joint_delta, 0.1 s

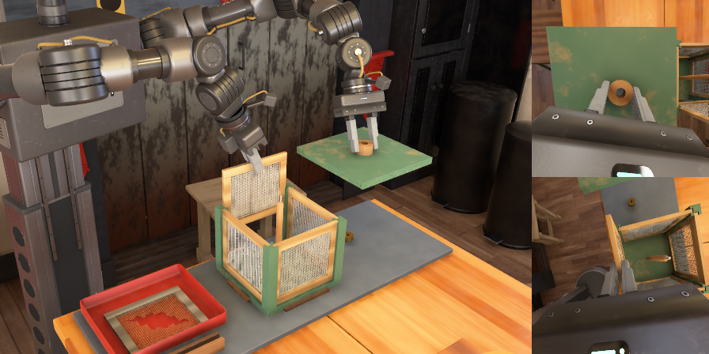R joints 105 -5 -94 77 -62 12 -78, 538 149 1151, 9 42 -90, 97 -23 0, 7. L joints 120 45 -125 83 -53 18 -75, 665 381 1162, 38 -20 -91, -47 -88 0, 38. Torso joints 830. Base. Camera 1292 -702 1714, -58 68 -46, 75 66 2

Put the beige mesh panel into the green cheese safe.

R465500481507520469494493 L502501500502499499501462 B500500500
